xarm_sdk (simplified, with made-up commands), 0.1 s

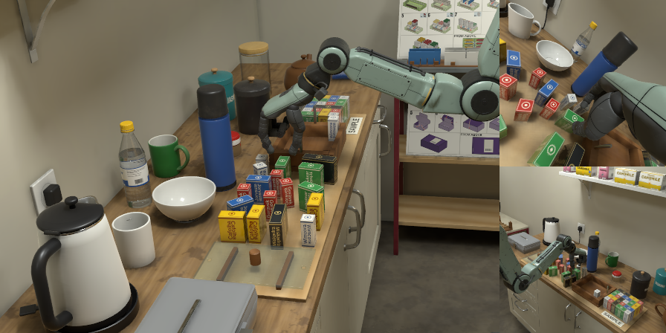R 661 -63 109, 4 -1 -100, 98 -21 4, 20, tips 19 29 149, 20 84 150, 8 52 89, -14 49 80. Camera 598 1454 776, 9 -90 -42, -99 -5 -9
arm.set_servo_cartesian([661.3, -63.5, 109.5, 177.6, 0.2, 77.6])
arm.set_gripper_position(149)
arm.move_thumb(19.2, 28.6, 148.5)
arm.move_index(20.0, 83.8, 150.0)
arm.move_middle(8.4, 51.9, 89.1)
arm.move_ring(-13.7, 48.7, 79.7)

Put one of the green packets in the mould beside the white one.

arm.set_servo_cartesian([661.2, -63.0, 107.4, 177.4, -0.1, 77.7])
arm.set_gripper_position(150)
arm.move_thumb(19.0, 28.7, 148.6)
arm.move_index(20.0, 83.4, 150.0)
arm.move_middle(8.3, 51.9, 89.3)
arm.move_ring(-13.7, 48.5, 79.4)
